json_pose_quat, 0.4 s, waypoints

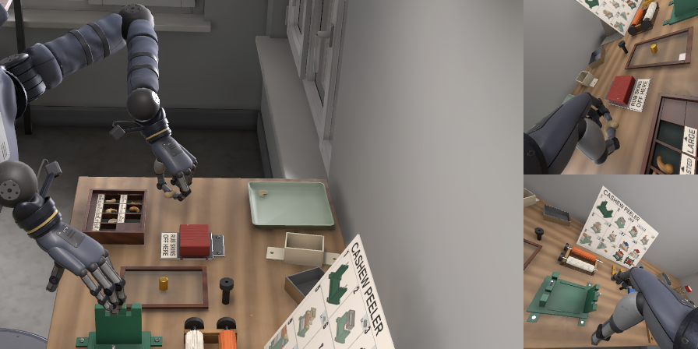R 503 -403 215, 0 0 -100, 100 0 0, 96, tips 15 -12 123, 21 106 124, 4 106 125, -13 107 122, -28 104 102. L 472 151 60, 1 0 -100, -91 41 -1, 3, tips 18 -34 106, 18 -58 108, 7 -45 63, -10 -43 56, -22 -41 51. Base. Camera 988 -1451 1121, -17 85 -51, 97 23 6
{"right": {"position": [0.503, -0.403, 0.215], "rotation": [0.000, 0.707, 0.707, -0.002], "gripper": 0.096, "thumb": [0.015, -0.012, 0.123], "index": [0.021, 0.106, 0.124], "middle": [0.004, 0.106, 0.125], "ring": [-0.013, 0.107, 0.122], "little": [-0.028, 0.104, 0.102]}, "left": {"position": [0.472, 0.151, 0.060], "rotation": [0.002, -0.544, 0.839, -0.002], "gripper": 0.003, "thumb": [0.018, -0.034, 0.106], "index": [0.018, -0.058, 0.108], "middle": [0.007, -0.045, 0.063], "ring": [-0.010, -0.043, 0.056], "little": [-0.022, -0.041, 0.051]}, "base": [0.000, 0.000, 0.000]}

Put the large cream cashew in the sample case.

{"right": {"position": [0.502, -0.403, 0.215]}, "left": {"position": [0.409, 0.097, 0.041], "rotation": [0.000, -0.408, 0.913, 0.000], "gripper": 0.000, "thumb": [0.018, -0.037, 0.103], "index": [0.019, -0.053, 0.105], "little": [-0.021, -0.041, 0.052]}}
